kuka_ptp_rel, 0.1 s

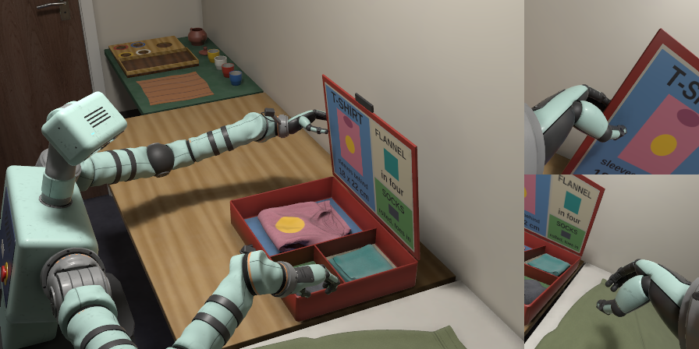R joints 10 91 24 121 87 -62 75, 543 -360 981, 35 31 -89, 93 -21 30, 26, tips 13 20 104, 18 58 106, 4 59 105. L joints 80 38 -22 49 102 -21 35, 844 186 1028, 48 -88 -7, -87 -45 -21, 26, tips 13 -20 104, 18 -58 105, 3 -59 105. Torso joints 124. Base. Camera 60 -1314 1882, 31 80 -51, 93 -38 -2

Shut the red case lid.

R: GRIP(26.2)
L: PTP_REL {A1 -0.58, A2 -0.01, A3 2.24, A4 0.66, A5 2.67, A6 -3.23, A7 -3.54}
L: GRIP(26.2)
